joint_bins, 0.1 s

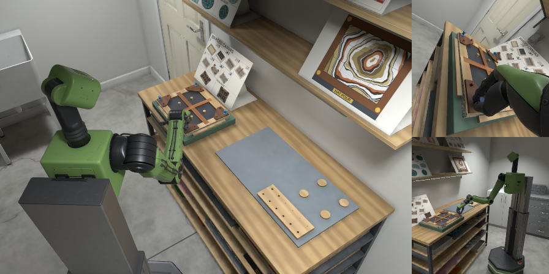R joints 24 5 84 -64 -5, 637 -207 86, 12 -13 -98, 99 4 12, 0, tips 15 36 124, 24 49 125, 6 53 124, -10 42 58. Torso joints 818. Base. Camera -672 -471 1294, 71 9 -70, 7 -100 -6

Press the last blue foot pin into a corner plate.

128 128 128 128 128 1 128 128 128 128 128 128 128 128 128 128 128 128 128 128 128 128
